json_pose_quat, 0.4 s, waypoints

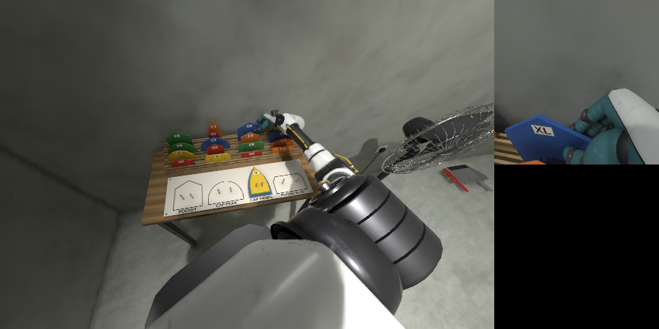R 547 -478 124, 41 58 -70, 85 -52 8, 0, tips 15 38 124, 21 53 125, 4 53 125, -13 53 122, -28 52 109. Base. Head -37 55. Camera 51 -50 727, 46 -34 -82, -60 -80 0
{"arm": {"position": [0.547, -0.478, 0.124], "rotation": [0.159, -0.796, -0.465, -0.353], "gripper": 0.000, "thumb": [0.015, 0.038, 0.124], "index": [0.021, 0.053, 0.125], "middle": [0.004, 0.053, 0.125], "ring": [-0.013, 0.053, 0.122], "little": [-0.028, 0.052, 0.109]}, "base": [0.000, 0.000, 0.000], "head": [-0.645, 0.953]}

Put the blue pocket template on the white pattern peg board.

{"arm": {"position": [0.551, -0.475, 0.162], "rotation": [0.136, -0.765, -0.514, -0.362], "gripper": 0.001, "thumb": [0.021, 0.078, 0.100], "index": [0.019, 0.030, 0.113], "middle": [0.005, 0.042, 0.119], "ring": [-0.012, 0.045, 0.119], "little": [-0.027, 0.050, 0.109]}, "base": [0.000, 0.000, 0.001], "head": [-0.638, 0.950]}
